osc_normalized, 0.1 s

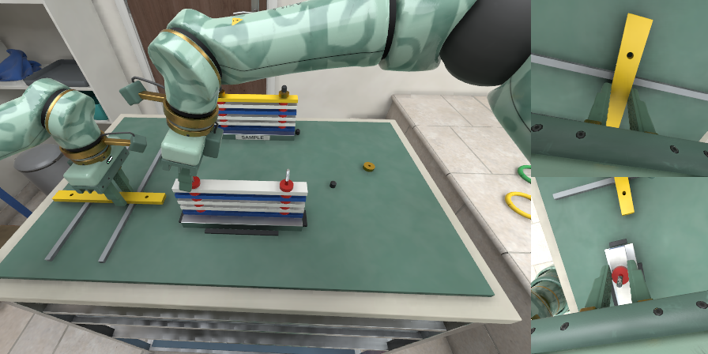R 461 113 131, 4 27 -96, 99 -10 2, 23. L 512 287 34, 1 0 -100, -99 10 -1, 24. Base. Head -4 46. Camera 174 -5 426, 69 -5 -73, -7 -100 0

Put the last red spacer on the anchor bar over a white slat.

[-0.001, -0.002, -0.003, 0.000, 0.000, 0.000, 0.68, 0.000, 0.000, 0.000, 0.000, 0.000, 0.000, 0.72, 0.000, 0.000, 0.000, 0.000, 0.000]
